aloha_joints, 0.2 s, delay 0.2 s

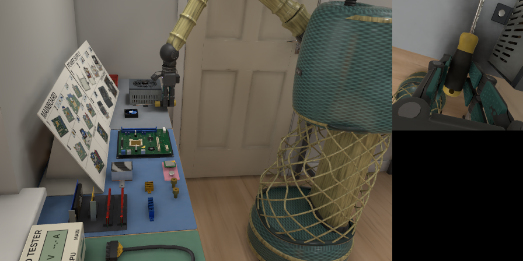R joints 128 7 17 100 -33 -34 28, 755 -135 41, -1 0 -100, 10 -100 0, 32. Torso joints 581. Base. Camera 807 1333 638, -12 -88 -45, -99 10 7
[2.226, 0.130, 0.294, 1.750, -0.576, -0.596, 0.483, 0.29, 0.581, 0.000, 0.000, 0.000]

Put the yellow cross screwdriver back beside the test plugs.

[2.335, 0.149, 0.371, 1.785, -0.585, -0.702, 0.405, 0.00, 0.580, 0.000, 0.000, 0.000]
